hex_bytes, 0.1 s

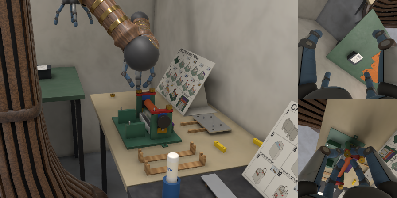R -37 424 1320, 0 100 0, 100 0 -2, 35, tips 0 -28 179, 27 0 179, 0 28 179, -27 0 179. L -469 222 1949, 0 100 0, 31 0 -95, 195, tips 0 110 179, 110 0 179, 0 -110 179, -110 0 179. Base. Camera 605, 1 35 94, 100 -2 0

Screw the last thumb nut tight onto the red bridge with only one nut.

8BA7A87D17F77FE763C8E8008008008008008008008008008008008008028057FD800800800000800800800800800800800800800800800800800800800
